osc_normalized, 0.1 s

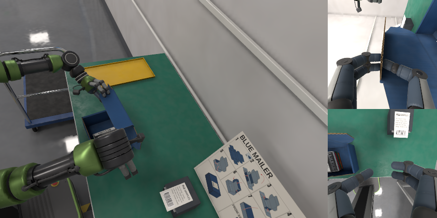R 463 -262 258, 24 -13 -96, -3 -99 13, 36, tips 0 -27 129, 12 26 131, -12 26 131. L 522 70 227, 41 -91 5, 5 -3 -100, 0, tips 0 6 127, 12 -9 130, -12 -8 130. Base. Camera 332 -519 913, 43 48 -76, 85 -50 16

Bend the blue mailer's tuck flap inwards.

[0.000, 0.000, 0.000, 0.000, 0.000, 0.000, 0.43, 0.000, 0.000, 0.000, 0.000, 0.000, 0.000, 0.000, 0.000, 0.000, 0.012, 0.001, -0.031, 0.068, -0.156, 0.031, 1.00, 0.000, 0.000, 0.000, 0.000, 0.000, 0.000, 0.000, 0.000, 0.000, 0.000, 0.000, 0.000]
